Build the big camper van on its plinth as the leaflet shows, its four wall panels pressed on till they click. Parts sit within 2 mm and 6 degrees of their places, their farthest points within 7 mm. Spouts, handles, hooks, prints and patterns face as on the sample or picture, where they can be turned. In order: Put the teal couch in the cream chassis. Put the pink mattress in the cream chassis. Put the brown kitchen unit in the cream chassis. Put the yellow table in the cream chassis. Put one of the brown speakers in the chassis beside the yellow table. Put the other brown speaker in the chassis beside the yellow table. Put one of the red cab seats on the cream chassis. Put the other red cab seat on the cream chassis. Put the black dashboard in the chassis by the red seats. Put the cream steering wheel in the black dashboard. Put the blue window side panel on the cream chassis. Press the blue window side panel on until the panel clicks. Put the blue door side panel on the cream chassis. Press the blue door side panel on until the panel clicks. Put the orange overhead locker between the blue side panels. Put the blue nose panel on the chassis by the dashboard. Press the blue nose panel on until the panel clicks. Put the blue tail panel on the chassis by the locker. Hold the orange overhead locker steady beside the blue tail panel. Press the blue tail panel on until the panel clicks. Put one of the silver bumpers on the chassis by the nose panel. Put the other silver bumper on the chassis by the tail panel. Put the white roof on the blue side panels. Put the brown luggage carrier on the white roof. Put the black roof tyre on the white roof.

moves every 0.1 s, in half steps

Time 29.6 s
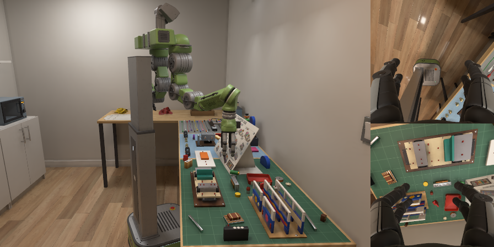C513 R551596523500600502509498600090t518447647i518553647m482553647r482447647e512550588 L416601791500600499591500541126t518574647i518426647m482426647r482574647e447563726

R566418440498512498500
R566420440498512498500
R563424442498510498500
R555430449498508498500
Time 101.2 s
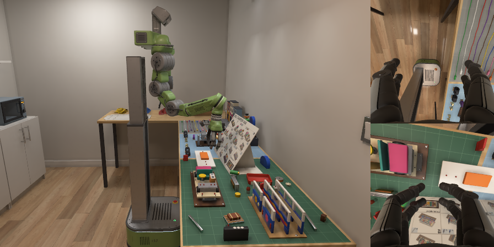C513 R541614589491600499480499598028t518478647i518522646m482522647r482478647e485568632 L458601831500600499600500504126t518574647i518426647m482426647r482574647e462564758

R528494625502486508500
R524496625502486508500
R520498625502488508500
R518500625502488508500
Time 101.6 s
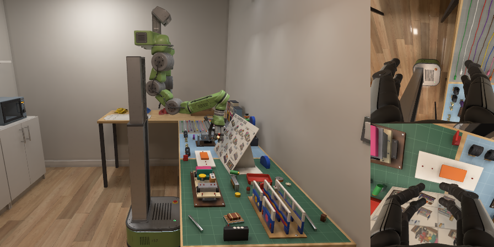C513 R546613615486599498471498596028t518478647i518522646m482522647r482478647e483567639 L458601831500600499600500504126t518574647i518426647m482426647r482574647e462564758

R516500625502486506500
R512500626502486506500
R508502626502488508500
R508500626502488506500
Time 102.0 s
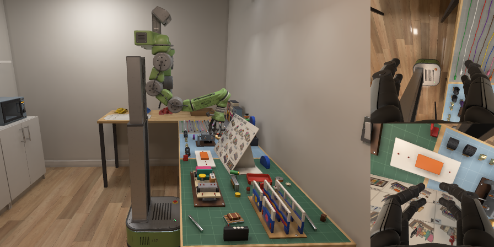C513 R549613642481598496461496592028t518478647i518522646m482522647r482478647e485565644 L458601831500600499600500504126t518574647i518426647m482426647r482574647e462564758

R508500626500488506500
R508500626500488506500
R512502626500488506500
R518502625502490506500
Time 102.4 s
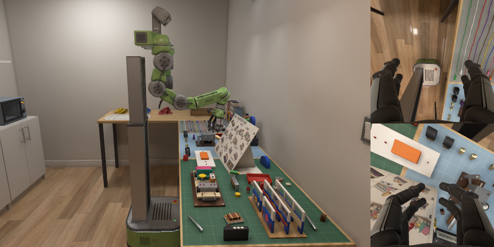C513 R551613669477597493453495588028t518478647i518522646m482522647r482478647e492562652 L458601831500600499600500504126t518574647i518426647m482426647r482574647e462564758

R535502618502490506500
R555502609500490504500
R566504590500492502500
R566506570502494502500
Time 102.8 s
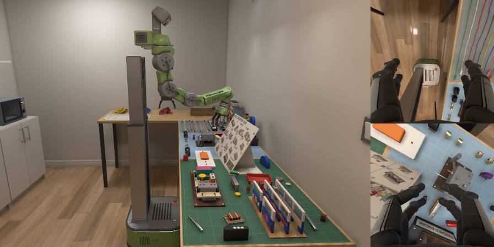C513 R561614692474596490447494585028t518478647i518522646m482522647r482478647e509559665 L458602831500600499600500504126t518574647i518426647m482426647r482574647e462564758

R548516539
R529524512
R516528499502500498500
R514526495
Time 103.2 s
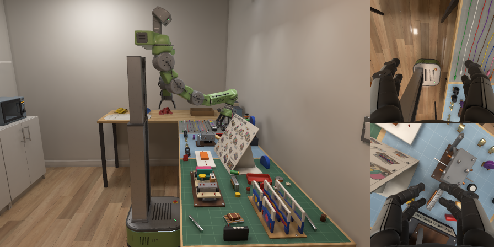C513 R570619698473596490446493584028t518478647i518522646m482522647r482478647e517558669 L458602831500600499600500504126t518574647i518426647m482426647r482574647e462564758

R513544483
R512562469
R508556469
R505536478
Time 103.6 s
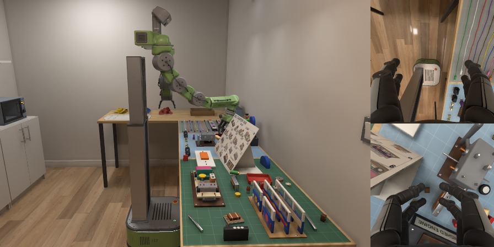C513 R572630693473596491446493584028t518478647i518522646m482522647r482478647e519559668 L458602831500600499600500504126t518574647i518426647m482426647r482574647e462564758

R501514488
Re506472504
hold
R498498500500498500500
